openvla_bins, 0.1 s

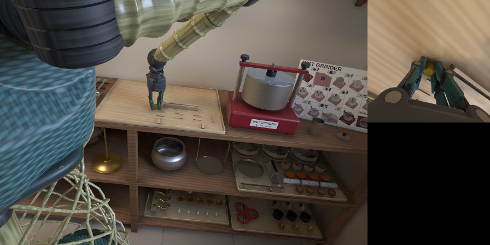R -139 -88 1142, -10 84 54, 95 -8 30, 23. Base. Camera 581, 10 -84 -54

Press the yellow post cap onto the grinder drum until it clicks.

130 122 124 128 128 128 0 128 128 128
